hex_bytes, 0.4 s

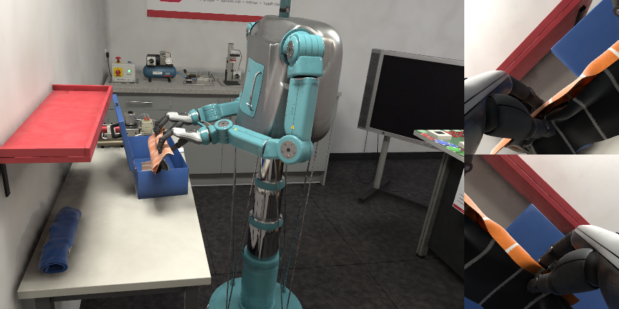R -246 535 1492, -62 76 -19, -73 -65 -23, 2, tips 15 44 125, 21 61 126, 4 60 126. L -202 536 1321, -63 76 -13, 75 64 15, 5, tips 15 -45 125, 22 -65 125, 5 -64 126. Base. Camera 768, 2 37 93, 100 -6 0

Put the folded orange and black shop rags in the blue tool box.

800800800800800800FFF800800800800800800800800800800800800800800800FFF80080080080080080080080080081772080C
